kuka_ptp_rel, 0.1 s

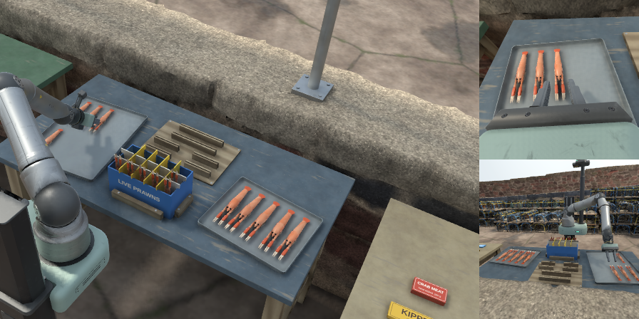R joints -65 64 -34 94 37 -10 13, 623 379 67, 76 9 -65, 13 -99 0, 36. Torso joints 582. Base. Camera -639 -761 1401, 69 27 -67, 45 -88 11

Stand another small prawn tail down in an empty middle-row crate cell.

PTP_REL {A1 0.21, A2 0.15, A3 0.30, A4 -0.04, A5 -0.17, A6 -0.54, A7 0.06}
